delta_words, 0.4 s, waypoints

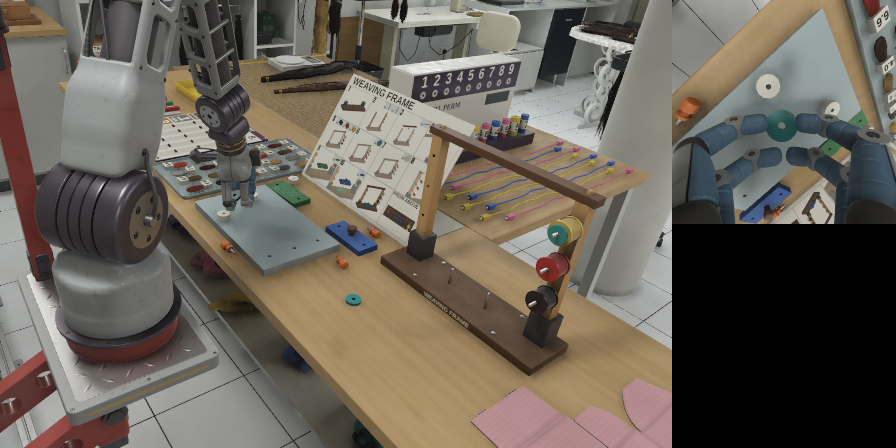R -159 575 1059, 9 94 32, 0 -32 95, 23, tips 19 -21 131, 18 18 131, -18 9 128, -18 -10 128. Base. Camera 648, 4 51 86, 100 -8 0

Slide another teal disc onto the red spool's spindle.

R right 77 up 16 near 39 tipaway 11 cw 24 tipleft 16 close 15t500505498i500494497m500500500r500500500 B500500500
